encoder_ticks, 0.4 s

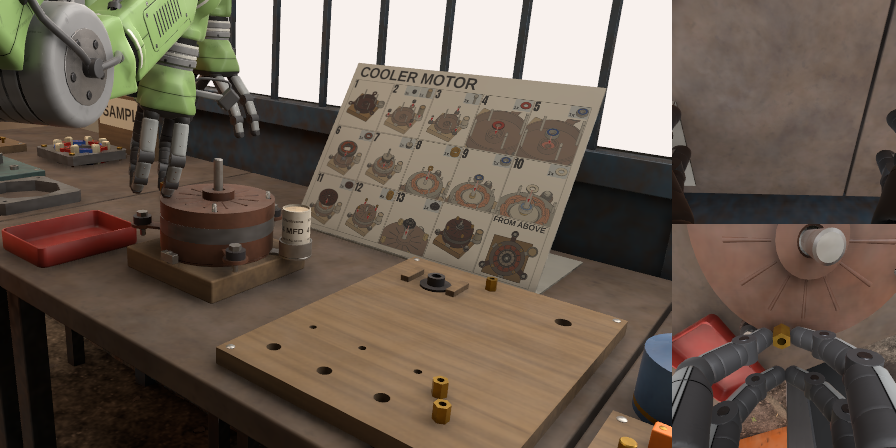R joints -46 -21 57 77 84 -164 -136, 290 72 102, -18 3 -98, -18 -98 0, 12, tips 18 -15 147, 18 12 147, -18 7 147, -18 -6 147. L joints 18 -15 74 49 128 138 38, 483 328 125, 0 0 -100, -31 95 0, 126, tips 19 86 139, 18 -86 139, -18 -86 139, -18 87 139. Torso joints 729. Base. Camera 40 -710 307, 54 78 -30, 83 -55 6
1527,1809,2694,2923,3001,186,503,12,18,-15,147,18,12,147,-18,7,147,-18,-6,147,2252,1881,2888,2601,3502,3613,2482,126,19,86,139,18,-86,139,-18,-86,139,-18,87,139,729,0,0,2048

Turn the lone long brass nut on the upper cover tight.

1532,1757,2720,2948,2819,404,787,0,18,0,140,18,-11,136,-18,-11,136,-18,13,136,2252,1885,2873,2613,3500,3615,2480,126,19,87,139,18,-87,139,-18,-85,140,-18,87,139,732,0,0,2048
